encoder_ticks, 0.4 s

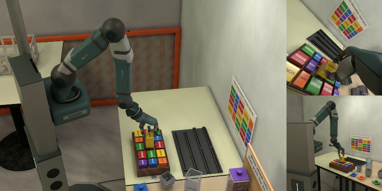R joints 35 39 142 -39 -9, 379 -214 145, -4 -9 -100, 88 -47 0, 22, tips 16 21 124, 15 72 125, 6 45 66. Torso joints 747. Base. Camera -216 -1348 1356, 36 71 -60, 89 -46 -2
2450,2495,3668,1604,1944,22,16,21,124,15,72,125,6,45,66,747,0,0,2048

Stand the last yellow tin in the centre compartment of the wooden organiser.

2439,2553,3641,1578,1927,7,16,27,124,16,66,124,6,45,66,747,0,0,2048
